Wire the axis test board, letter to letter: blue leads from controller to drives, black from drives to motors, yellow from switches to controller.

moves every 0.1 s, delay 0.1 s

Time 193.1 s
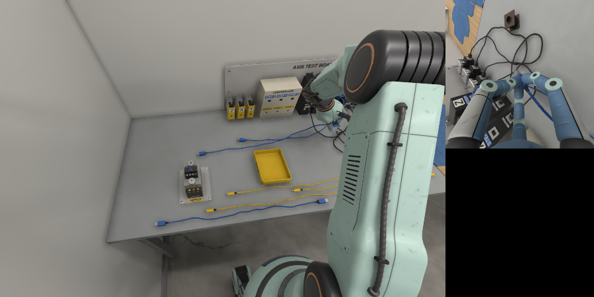C553 R618639390562576519425564484006t500494644i513505645m487505645e563533313 E492554

R507494512501471501500i478496488
R508495512501472501500t500504498
R509497512502472501500m521495488
R509498512503472500500
R508498513503472500500i478495487
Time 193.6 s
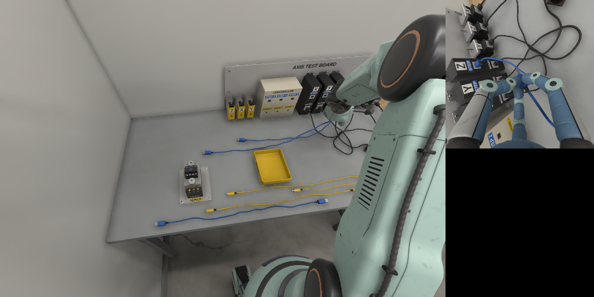C553 R622636398542576549443564448006t500494644i512506645m487505645e571529308 E492554

R508499514503471500500t500503498
R509499515504471499500
R508499516505472498500
R507500517505473497500m522495488
R507500520506473497500t500503499
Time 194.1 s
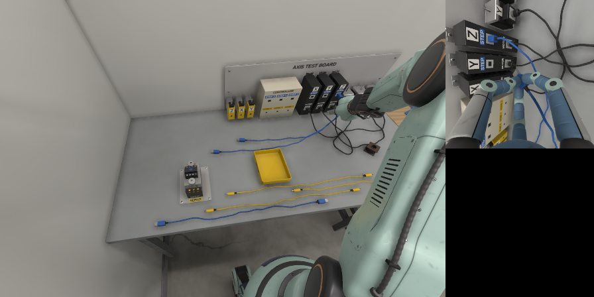C553 R625635406511572569479569431006t500494644i512505645m487505645e582534308 E492554

R506502523507474497500m522495487
R504504528506480496500t500502499
R502505531506487497500
R499506528504494498500
R498505521
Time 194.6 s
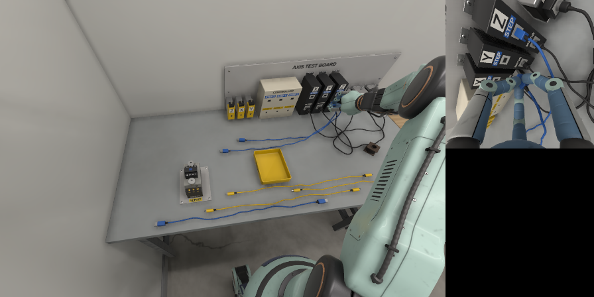C553 R626637420489565575509576436006t500494644i513505645m487505645e591548315 E492554

R498502512501500500500i477495486
hold
hold
hold
R500500501
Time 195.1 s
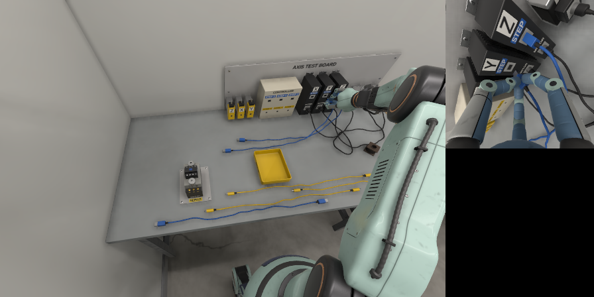C553 R625638424488564576510577437006t500494644i512505645m487505645e591550317 E492554

Rm523496487
hold
hold
R500500502501498500500
R500500504502495500500
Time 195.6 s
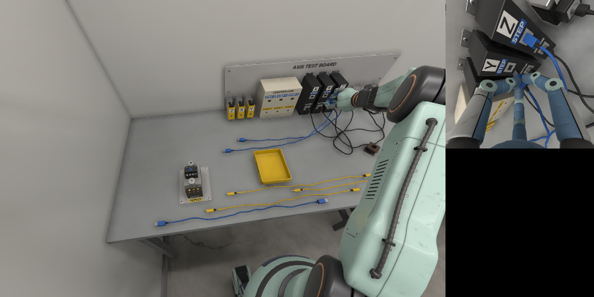C553 R625638424488564576510577437006t500494644i512505645m488506645e591551317 E492554

R500500505502494500500
R500500506502495500500
R500500505
R500500504m523496486
R499500504
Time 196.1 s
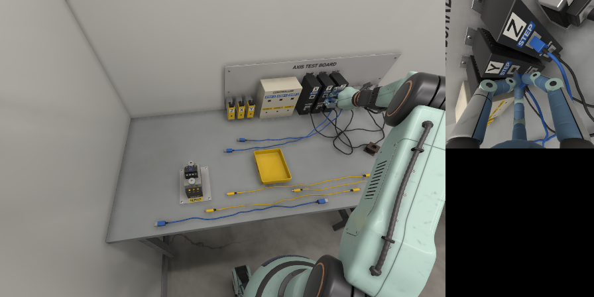C553 R625638427483562577515579440006t500494644i512505645m488506645e593555318 E492554

R499500504
R499500504
R499500504
R500499503
R500499503
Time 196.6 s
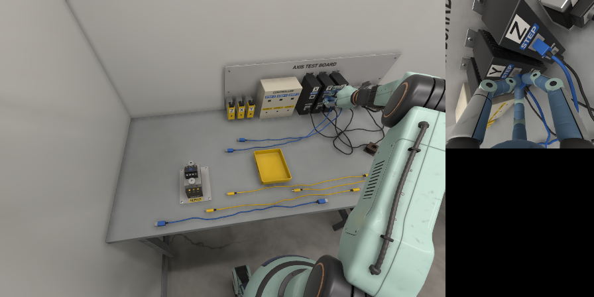C553 R625638429482562577514579440006t500494644i513506645m488506645e593556319 E492554

R499500503m523495487
hold
hold
Rt500504499i471492481m528491482
R500500503t500513492i463486468m536485469
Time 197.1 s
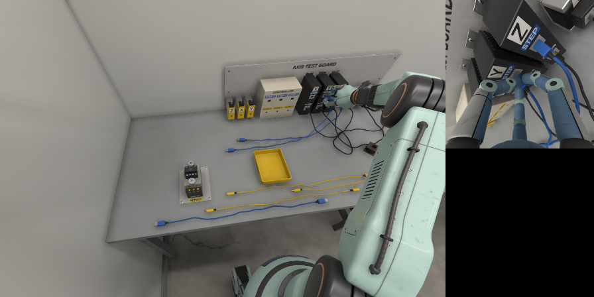C553 R625638430483562577514579440006t500494644i513506645m488506645e593556319 E492554

R499500504t500515490i461484464m538484465
R499501505m539484465
R499501506t500513492i461485465
R499501506i462486466m538485467
Rm537485468
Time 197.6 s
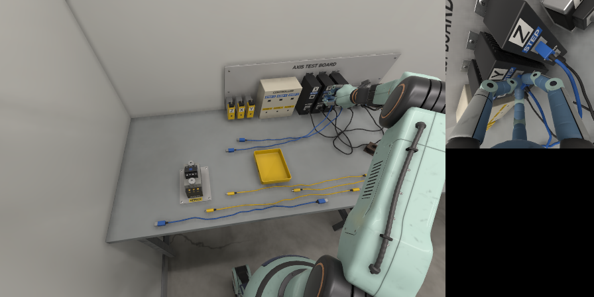C553 R625637431483562577515579440004t500496643i512505645m488506644e593557320 E492554

R499501504t500509495i470486477m530488478
R499501503t500503498i488496494m512496494
R499501502t500499500i501500500m499500500
R499501501t500497500i502502500m498501500
Rt500495500i504502500m496502500
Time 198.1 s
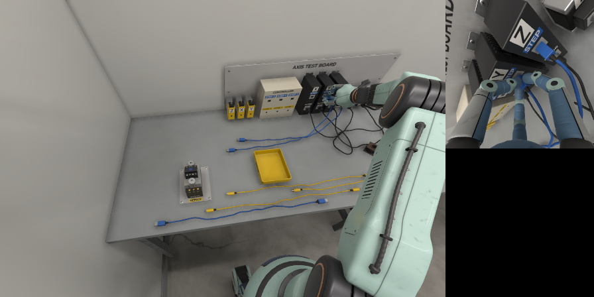C553 R624637431482562577515579440008t500495643i515507645m486507645e593557320 E492554

R500501499
R501501498
Rt500493501i499500500m500501500
Rt500493502i499500501m501500501
hold
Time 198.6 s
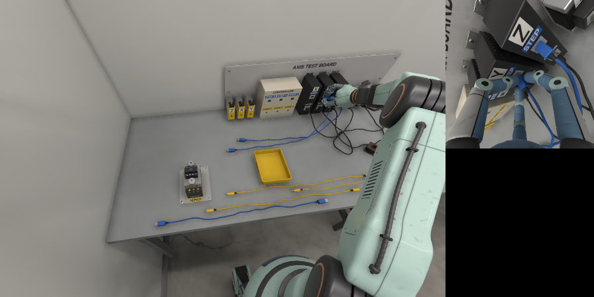C553 R625638430482561577514579440018t500486644i516508645m484509645e593557319 E492554

hold
hold
R500502497505501501500
R500503494511502502500
R501504492513503503500t500499501i500501500
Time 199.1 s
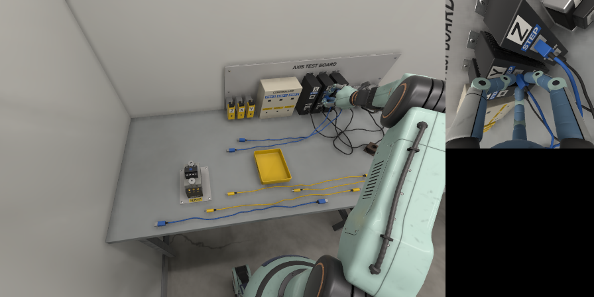C553 R625638429483555582512583446019t500484645i516508646m484508646e593556319 E492554

R501504492513503503500t500498501m499501500
R501504493513503503500t500497501i501501500
R501504493513503503500i501501500
R501504494512503503500
R501505494512503502500t500499500
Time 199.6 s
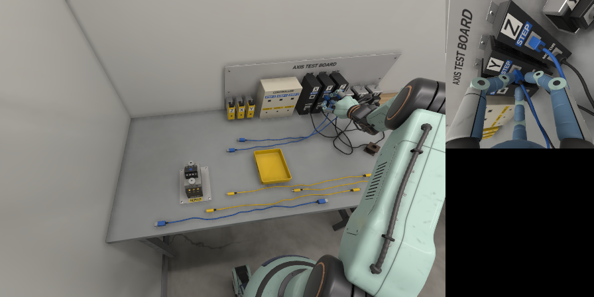C553 R625640426486533593505594467022t500481646i517509646m483509646e596558318 E492554

R500503496508501501500
R500501499
hold
Rt500504500i496498500m503498500
R500500500
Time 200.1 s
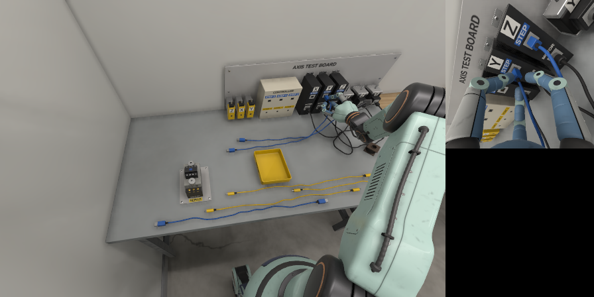C553 R625640425486526596504597474022t500481646i517509646m484509646e597560319 E492554

Rt500504500
Rt500504500i496498500m503498500
Rt500504500i496498500m503498500
Rt500504500i496498500m503498500
Rt500504500i496498500m504498500
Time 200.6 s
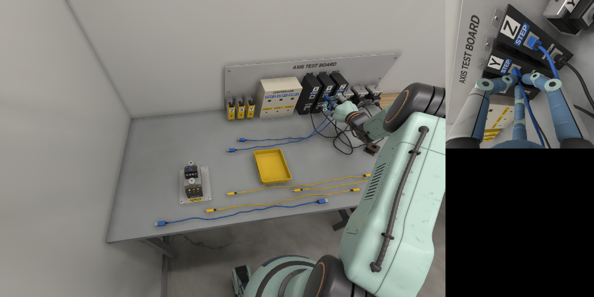C553 R625640425486526596504596474009t500488646i511506646m488506646e597560319 E492554

Rt500504500i496498500
Rt500504500i496498500m504498500
Rt500499500i496497500m504498500
Rt500504498i495497497m505497498
Rt500514493i483490489m516491490
Rt500522487i474485479m525486480
Rt500524485i472484476m528484477
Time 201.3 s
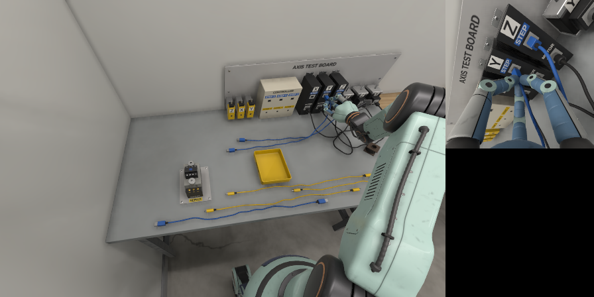C553 R625640425486526596504597474002t500491646i507504647m491504647e597560319 E492554

Rt500523485
Rm528485477
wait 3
R500500500499500500500
R500500501
R500500503499499500500
R500500505
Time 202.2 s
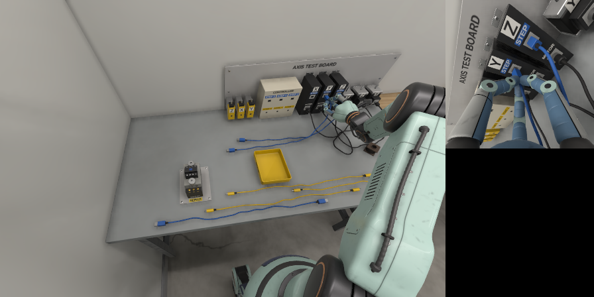C553 R625640425486527595504596473001t500492646i507504647m491504646e597560319 E492554

R499499506
R498500508
R498500510
R497500511
R497500512
